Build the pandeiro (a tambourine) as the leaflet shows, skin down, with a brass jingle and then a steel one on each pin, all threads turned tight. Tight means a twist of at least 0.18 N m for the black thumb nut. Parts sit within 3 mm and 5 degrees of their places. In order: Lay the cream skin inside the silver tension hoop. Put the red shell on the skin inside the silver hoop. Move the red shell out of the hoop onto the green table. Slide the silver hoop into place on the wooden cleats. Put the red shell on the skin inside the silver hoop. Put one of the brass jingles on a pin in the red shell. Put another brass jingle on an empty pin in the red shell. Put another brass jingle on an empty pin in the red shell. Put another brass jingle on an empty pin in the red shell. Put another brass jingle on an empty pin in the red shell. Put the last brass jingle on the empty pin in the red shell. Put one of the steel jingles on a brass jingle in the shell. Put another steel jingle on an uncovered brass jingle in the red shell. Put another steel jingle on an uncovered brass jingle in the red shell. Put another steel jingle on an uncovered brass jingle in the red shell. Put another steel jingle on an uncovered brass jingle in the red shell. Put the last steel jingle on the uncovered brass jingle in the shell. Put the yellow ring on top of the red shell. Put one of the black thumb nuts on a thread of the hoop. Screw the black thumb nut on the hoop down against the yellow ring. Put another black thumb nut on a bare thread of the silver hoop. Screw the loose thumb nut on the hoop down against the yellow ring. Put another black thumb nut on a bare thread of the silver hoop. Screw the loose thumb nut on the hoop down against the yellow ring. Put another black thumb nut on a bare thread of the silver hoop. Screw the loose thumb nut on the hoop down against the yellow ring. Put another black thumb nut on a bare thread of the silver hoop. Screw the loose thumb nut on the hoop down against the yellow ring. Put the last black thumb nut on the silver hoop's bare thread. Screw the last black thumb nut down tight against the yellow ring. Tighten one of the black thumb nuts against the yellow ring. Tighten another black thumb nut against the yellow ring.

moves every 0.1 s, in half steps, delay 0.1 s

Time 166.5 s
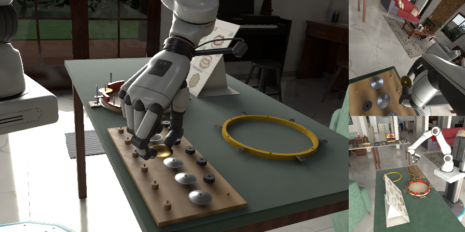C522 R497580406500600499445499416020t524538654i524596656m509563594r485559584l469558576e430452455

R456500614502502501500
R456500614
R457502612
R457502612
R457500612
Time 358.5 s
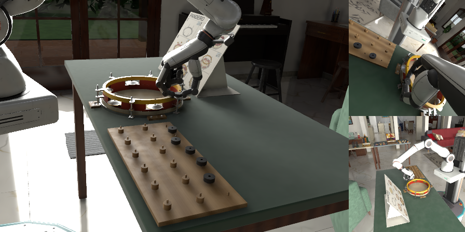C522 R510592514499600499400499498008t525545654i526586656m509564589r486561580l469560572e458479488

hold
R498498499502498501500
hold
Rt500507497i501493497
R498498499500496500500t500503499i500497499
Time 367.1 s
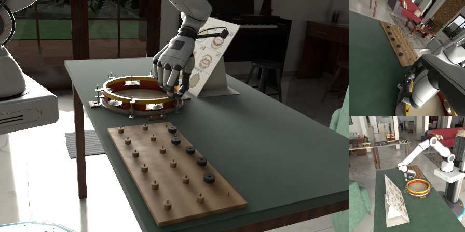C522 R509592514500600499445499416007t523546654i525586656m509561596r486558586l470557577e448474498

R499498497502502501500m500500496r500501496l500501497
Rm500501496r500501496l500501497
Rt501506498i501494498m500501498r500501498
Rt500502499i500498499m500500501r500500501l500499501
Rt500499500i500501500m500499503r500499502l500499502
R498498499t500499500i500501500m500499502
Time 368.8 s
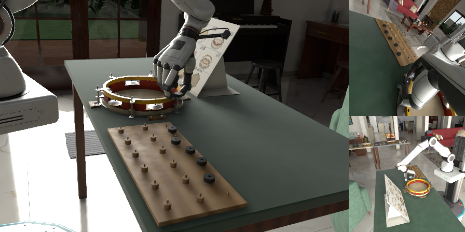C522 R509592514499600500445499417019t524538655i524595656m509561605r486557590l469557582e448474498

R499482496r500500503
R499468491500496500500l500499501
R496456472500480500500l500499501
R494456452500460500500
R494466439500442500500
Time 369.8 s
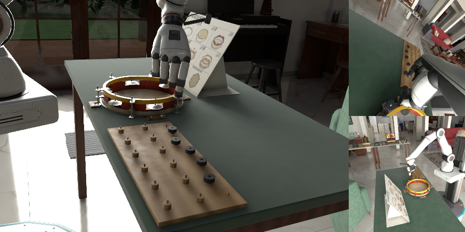C522 R508581492498600501521501402019t524538655i524595656m509561605r486557594l469555585e424451481

R495502436499424497500
R493508435499424497500
R495526436499428497500
R493542441499438497500
R493552462499466497500
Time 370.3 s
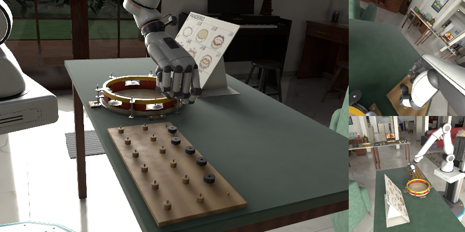C522 R507585474498600500579501439019t524538655i524595656m509561605r486557594l469555585e411445468

R493554481
R498546493499498497500
R499532497
R498516499
hold
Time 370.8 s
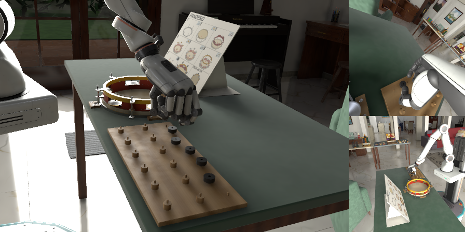C522 R506597470499600499586501448019t524538655i524595656m509561605r486557594l469555585e419447469

hold
R500506500
R500514500502502501500
R500522500
R500524500501500498500
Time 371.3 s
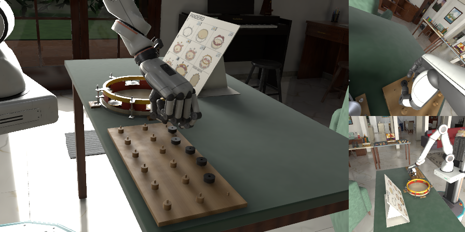C522 R506599471499600500585501447019t524538655i524595656m509561605r486557594l469555585e422448470

R497520501501500498500
R497512501
R500504500
hold
hold
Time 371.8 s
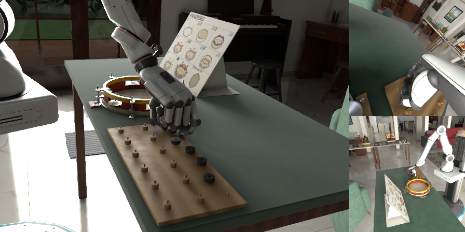C522 R506603471500600500585500447019t524538655i524595656m509561605r486557594l469555585e425450471

Rt500503500i500498500
Rt500505500i500495500
hold
Ri500495500
Ri500495500
Rt500501500i500495500
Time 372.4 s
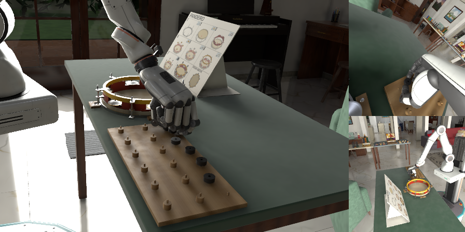C522 R506603471500600500585500447011t524543655i525589657m509561605r486557594l469555585e425450471

Rt500502500i501495500
R498500499t500500499i500498499
Rt501504498i501496498m500500497r499501497l501501497
Rt501507497i501493496m500500495r500500496l501501496
R500496500t501508497r500500496
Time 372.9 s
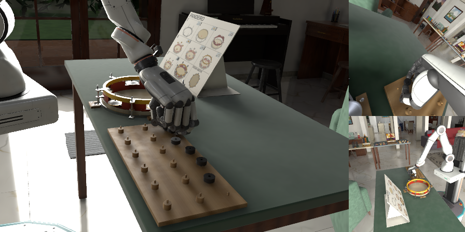C522 R506603471500600500585500447009t524544654i525587656m509561602r486557591l470556582e425450471

R500482500t501509497i501491496m500500495r500500496l501501496
R500462500m500500496r500500496
R497438501m500500496r500500496l501501497
R496422507500498500500t501507498i501493498m500500496r500501496l500501497
R487416534500488500500t501508497i501492497m500500496r500501496l500501497
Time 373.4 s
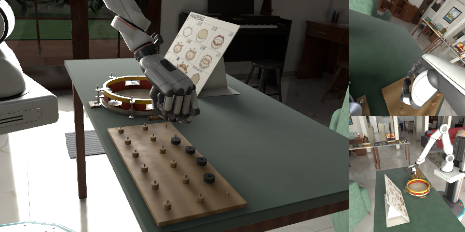C522 R506591471500600500585500448008t524545654i525586656m509562595r486557585l470557577e413445468

R476422564499480502500m500500496r499501496l500501497
R466450590499472502500m500501496r499501496l500501497
R460480607501466503500
R459498613501462503500
R456500616501460503500m500502498r500502499l500501499
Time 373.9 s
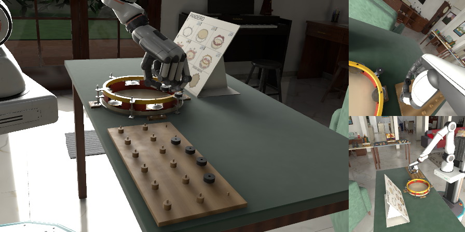C522 R498579496500600499596499472008t525545654i525586656m509563590r486558580l469559573e399443466

R450502612501458503500
R443502610504454501500
R436502604504454501500
R431502600503454503500
R428500597503456503500
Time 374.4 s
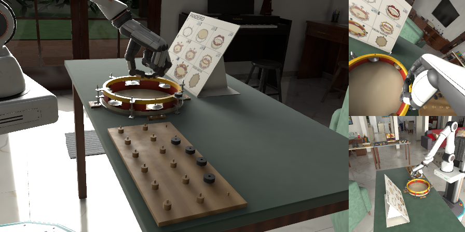C522 R482579525501600498599499514009t525545654i525586656m509564589r486560580l469560572e395443467

R423500593503458503500
R416502589503460503500
R416502583503464503500
R418504575503468503500
R429508566501476503500
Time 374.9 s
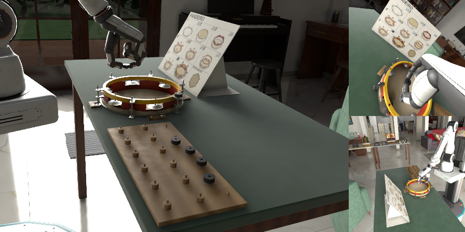C522 R461579549501600499589500546009t525545654i525586656m509564589r486560580l469560572e394442467

R440516557501482503500
R455522543503488503500
R471528525
R484528512
R492516504t501506498i501493497r499501499
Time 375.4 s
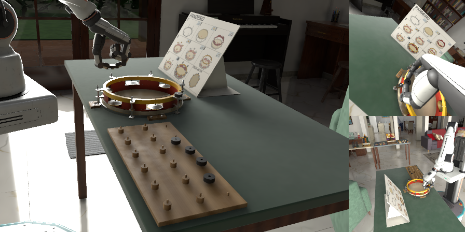C522 R450586560500600499584500554009t525545654i525586656m509564589r486560580l469560572e396443475

R498504499t501504499i501496498
Rt501503500m500500501
Rr500501500l501499500
Rt500503499m500499501
Rr500500501l501499501
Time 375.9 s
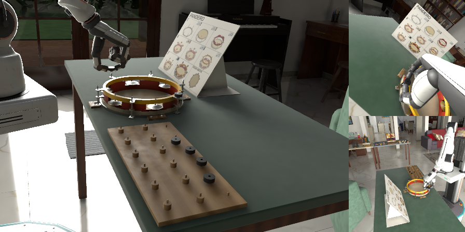C522 R449586560500600500584500554010t525544655i525586656m509564589r486561580l469559572e397444476

R503498499
R503498497
hold
hold
hold
R500502500
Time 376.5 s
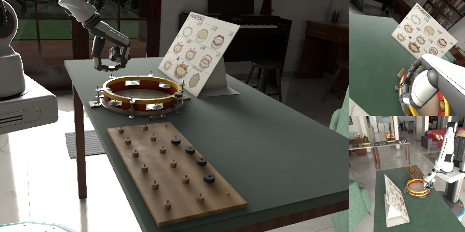C522 R450586560500600500584500554010t525544655i525586656m509563590r486560580l469559573e397444476

R498506499
R498508499
R501508498
R501508498
R501508498
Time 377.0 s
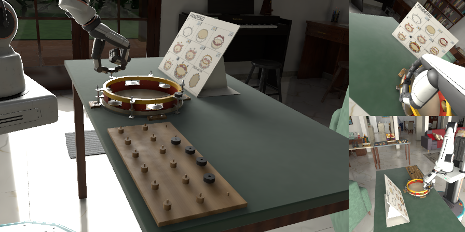C522 R450588560500600500584500555010t525544654i525586656m509563590r486560580l469559573e398444478

R501508498
R501508498
R501508498
R501508498
R501506498i500497499m500500501
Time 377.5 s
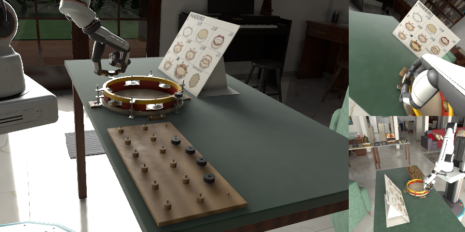C522 R450591560500600500584500555010t525543655i525586656m509563590r486560580l469559573e399444480

Rt501505498
Rt501506498m500501500
Ri501496498r500501499l500500499
Rt501507498i501495498m500500499
R501500498500504500500t501508497i501493497
R499500497500514500500t501509497
R498500499500536500500
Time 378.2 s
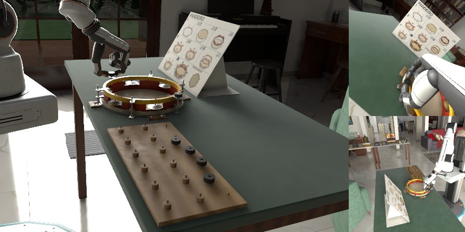C522 R449591560500600500585500552009t525544654i525586656m509564589r486561580l469559572e399445481

R499500497499568502500t501508498
R497500497497590501500t501509497
R495500496497596501500
R494500498497596501500
R496500499497598501500i501492497
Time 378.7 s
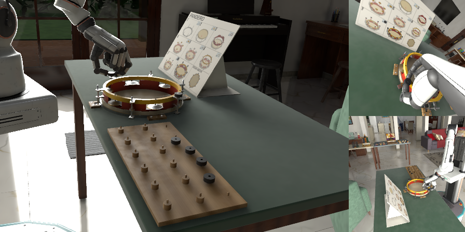C522 R449591559500600501598500483009t524545654i525586656m509564589r486561580l469559572e399449496

R496502499497596501500
R496500499499594502500
R496500501499598502500
R496502501499598502500
R497500501499596502500
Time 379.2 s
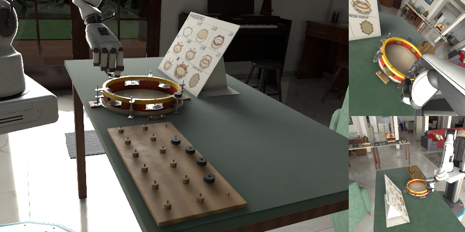C522 R448591559501600500545500411008t524545654i525586656m509564589r486561580l469559572e407460513

R497500501499594502500
R499500502501596503500
R499500502501596503500
R499500502501596503500
R501500503501594503500
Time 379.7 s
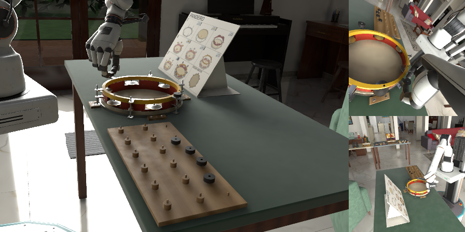C522 R448591560501600499456499410008t525545654i525586656m509564589r486561580l469559572e420468517

R501500503504574501500
R502500501504534501500
R500498500
hold
hold
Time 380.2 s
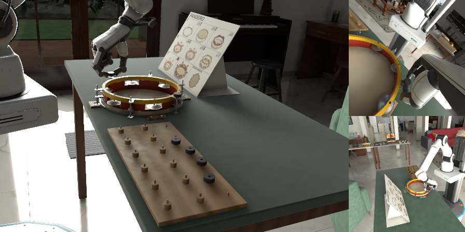C522 R448591560500600499422500437008t525546654i525586656m509564589r486561580l469559572e424468514

R501498498500500500500
hold
hold
hold
R499498497500500500500
hold
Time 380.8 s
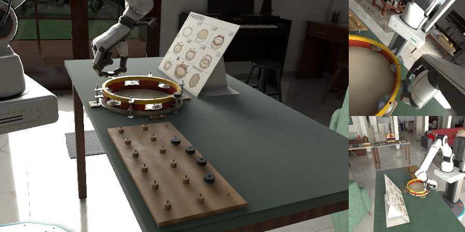C522 R448591560499600499421499438008t525545654i525586656m509564589r486561580l469559572e425468514

hold
hold
R500500500501492498500t501505498i501494498
R500500500501484498500t500502499i500498499
R500500500501472498500t500499500i500501500
R501500498501456498500t500499500i500501500
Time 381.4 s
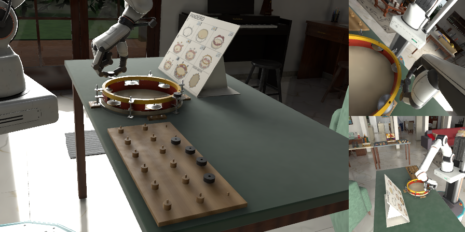C522 R448591560500600499426499433009t525545654i525587656m509564589r486561580l469559572e423468515

R499500497500430500500t500498500i500501500
R499500496500406500500t500497500i500502500
R499500496501394498500
R500498494499392497500
R502496494499392497500t499500500i499501500m500498507r500497504l501498505
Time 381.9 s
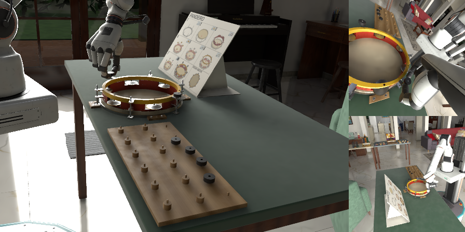C522 R448592560499600501493501400014t525541654i525590656m509564589r486561580l469559572e412464516

R503496497499392497500m500497510r500498505
R503496497499394497500i500501500m500498510r500497509l501497505
R503496497499392497500m500500507l501499506
R506496500501392496500r500499506l501499505
R504498499501394498500m500501503l500500504
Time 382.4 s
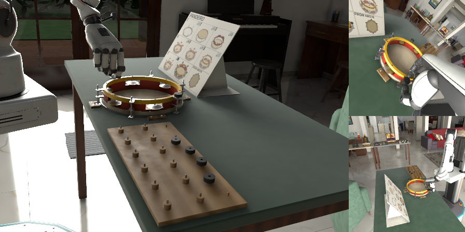C522 R448592559499600499581501441013t524542654i525592656m509561601r486558589l469556580e400452502

R503496499501394498500t500500501m500501503r500500503l500500503
R503496499501396498500
R501496498501400498500r500500502
R499498497503406499500m500500501l501500501
R497498497503434499500
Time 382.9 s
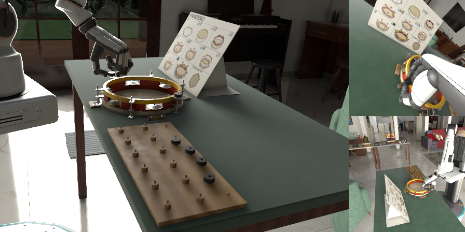C522 R450592560499600499594501533014t524541655i525592656m509562605r486557593l469556584e399445483

R495498494501472498500
hold
R499498497502500501500
R501498498
hold
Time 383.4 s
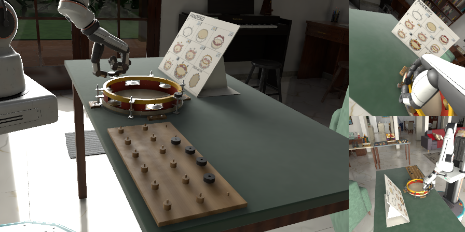C522 R449592559500600499585501552014t524542655i525592656m509562605r486558593l470556585e399445481

Rt500501500i500499500
Rt500505500i500495500
hold
Ri500495500
Rt500502500i500501500
Rt500500499i500497499
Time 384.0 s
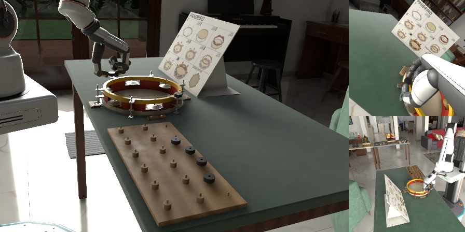C522 R449592559500600499585501552008t524546655i525589657m509562605r486558593l470556584e399445481

Rt500503497i501494497m500500496r500500496l500501497
Rt501506496i502490495l501500496
Ri502491496m500500495r500500496l501501496
R500496500500528500500t501507498i502491497m500500495r500500496l501501496
R503496499500568500500r500500496
R501498498500590500500t501508497i501492497m500500496r500501496l500501497
R497498497498596499500t501509497m500500496r500501496l500501497
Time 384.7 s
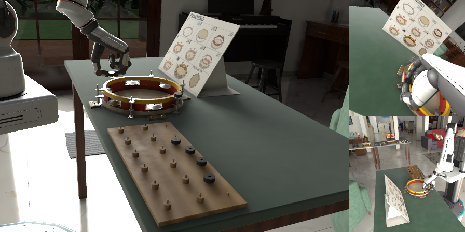C522 R450591559500600500598500521007t524545654i526586656m509562597r486558586l470557578e398446488

R496498499497598501500
R496500499497598501500m500500496r499501496l500501497
R496500499497598501500t502509496m500500496l500501497
R496498499497598501500
R498498499499598502500m500502498r500502498l500501498
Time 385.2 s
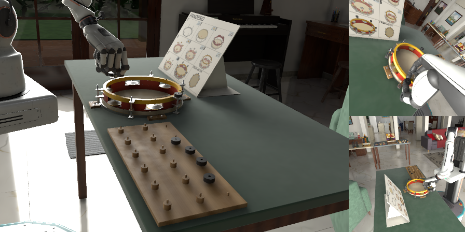C522 R449591559501600500575500434007t524546654i525586657m509562591r486559581l469559574e402456507

R498498499499598502500
R498498499499598502500
R499500502501598503500
R499498502501596503500
R500498500501598503500
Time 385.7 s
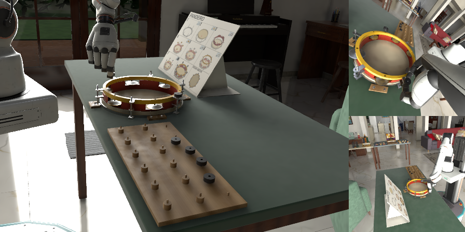C522 R448592560501600500491500400007t525546654i525586657m509564590r486561580l469560572e415466517

R502498501501598503500
R502498501501596503500
R503498499502570501500
R501496498504530501500
hold
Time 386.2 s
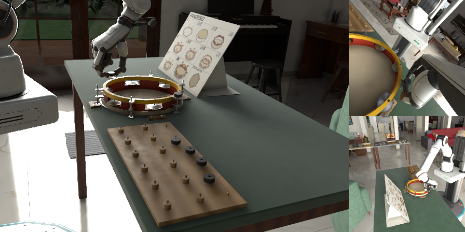C522 R448592560501600499423500436007t525546654i525586656m509564590r486561580l469560572e424468515

R501498498
R501498498500500500500t501508497m500500499
R501498498500498500500t501504499i501496499
R501498498500492500500t500499500i500499500m500500501
R499498497500482500500i500501500m500500501
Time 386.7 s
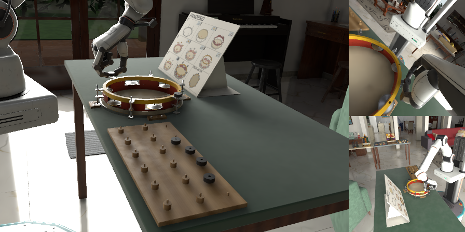C522 R448592561500600500423500436008t525546654i526587657m509564589r486561580l469560572e424468515

R499498497500468500500t500498500i500501500
R499498497500442500500t500498499i500502499
R499500496500416500500t500497500i500503499
R499500496501400498500t500497500
R500498494499396497500t500499500
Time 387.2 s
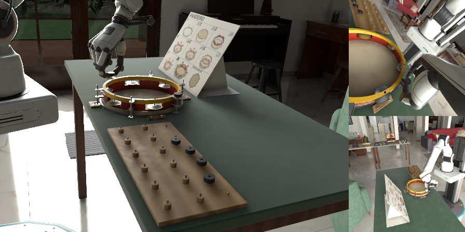C522 R448592560499600501468500405013t525543654i525590656m509564590r486561580l469560572e416466517

R500496494499396497500m500498507r500499502l501498505
R499498496499398497500m500498510r500497509l500498504
R499498496499396497500i499500500m500498511r500498506l501497508
R501496496501394498500m500500508r500499504l500499505
R503496497501394498500t500500501r500500503l500501504
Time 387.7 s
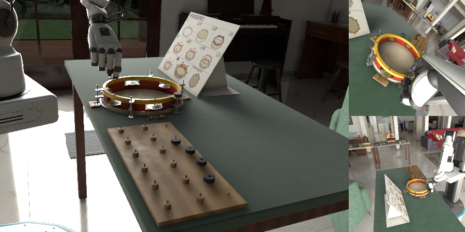C522 R449592560499600500561500421013t525542654i525591656m509561601r486558587l469557579e403456507

R501498496501394498500l501500502
R501498496501396498500m500500502r500500503l501500502
R503496497503398499500r500500503
R503496499503400499500r500500503l500499502
R501498496503404499500
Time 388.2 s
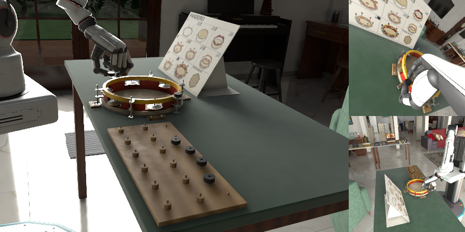C522 R450591560499600498600501510014t525541655i524591656m509562605r486558591l469557582e399446487

R499500496503424499500t499501499r500499502
R498500493502462501500t498501499l501499501
R497498495502490501500
Rl501500500
R501498498
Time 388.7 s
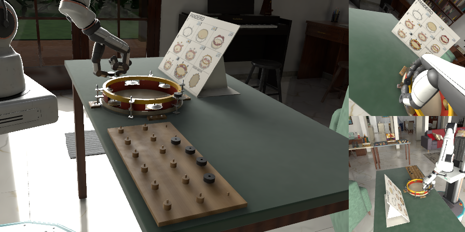C522 R449592560500600498585501553014t524542654i524591656m509562605r486557593l470555584e399445481

Rt501504500i501496500l500500501
Ri501495500l500500501
Rt501499500
Rt500498500i500495500
Rt500501499i500498499l500500499
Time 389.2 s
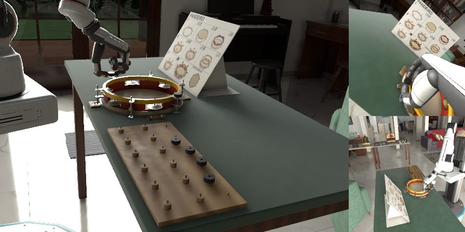C522 R449591560500600499585501552011t524542655i525588657m509562605r486557593l470555585e399445481

Rt501506498i501496498m500500496r500501497l501501497
Rm500499495r500500496l501501496
Rr500500496l501501496
R501498498500516500500t500504499m500500495r500500496l501501496
R503498499502552501500m500500495r500500496
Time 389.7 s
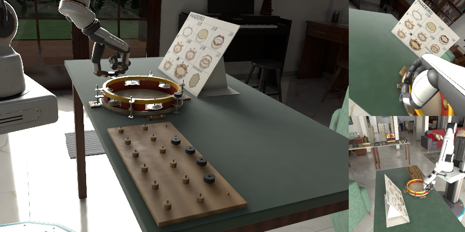C522 R450592559500600499586501551009t525544654i526586656m509561600r486557589l470557581e399445481

R501498498500582500500t500505498i500495498r500501496l500501497
R499498497498594499500t501506498m500500496r500501496l500500497
R496500499498598499500t501508498i500494498m500500496r499501496l500501497
R496500499497598501500t501509497i501493497m500500496r499501496l500501497
R496498499499600502500m500501497l500501497
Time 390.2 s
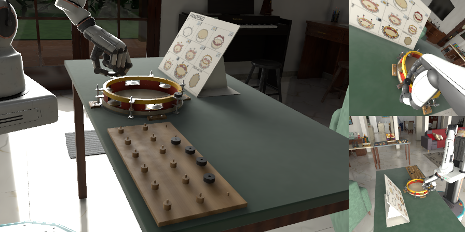C522 R449591559501600500596500473008t524544655i525586656m509561593r486558583l470558576e399451498

R496500499499596502500i501492496m500502498r500502498l500501497
R496500499499598502500t502510496i502491496m500502498r500502498
R498498499499598504500m500502498
R498500499499600504500
R499500502499598502500
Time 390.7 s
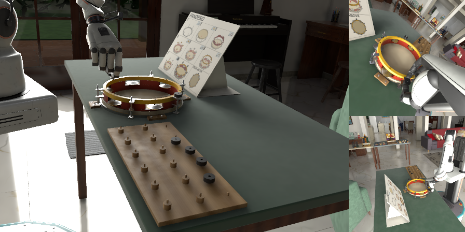C522 R449591559501600500536500407009t525545654i526586656m509564589r486560580l469559572e408461514

R499498502499598502500
R500498500501598503500
R502498501501598503500
R502498501501600503500
R502498501501586503500
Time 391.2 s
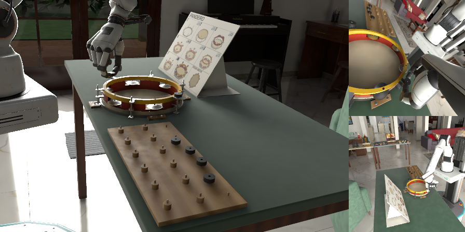C522 R448592560501600499446499416009t525545654i526586656m509564589r486560580l469559572e422468517

R503498499504550501500
R501498498504516501500
Rt500508497r499501499
Ri501492497
R501498498500498500500t500505498i500495498r500501500
